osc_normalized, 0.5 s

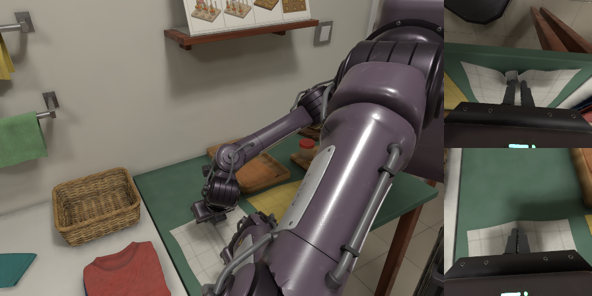R 473 114 17, 48 -25 -84, -45 -89 1, 2. L 309 198 17, 40 -20 -90, 45 89 0, 10. Base. Camera 17 622 648, 53 -68 -51, -80 -59 -4

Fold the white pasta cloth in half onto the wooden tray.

[0.000, 0.000, 0.000, 0.000, 0.000, 0.000, 0.99, 0.000, 0.001, 0.026, 0.006, 0.006, -0.002, 0.23, 0.000, 0.000, 0.000]
